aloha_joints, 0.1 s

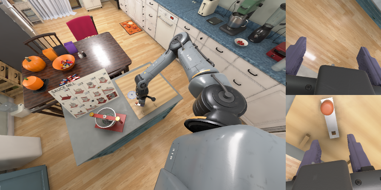R joints 81 62 -125 112 -51 -18 117, 335 -342 965, 0 0 -100, 30 -95 0, 50. L joints -17 127 24 123 -72 30 141, 386 370 1331, 0 0 -100, 0 -100 0, 94. Torso joints 709. Base. Head -63 63. Camera 189 -56 1742, 21 -40 -89, -89 -45 0
[-0.298, 2.215, 0.422, 2.142, -1.249, 0.532, 2.465, 1.00, 1.417, 1.086, -2.174, 1.956, -0.893, -0.320, 2.043, 0.53, 0.709, 0.000, 0.000, 0.000, -1.101, 1.101]

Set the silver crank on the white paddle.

[-0.298, 2.215, 0.422, 2.142, -1.249, 0.532, 2.465, 1.00, 1.396, 1.075, -2.175, 1.937, -0.871, -0.325, 2.032, 0.53, 0.709, 0.000, 0.000, 0.000, -1.099, 1.100]
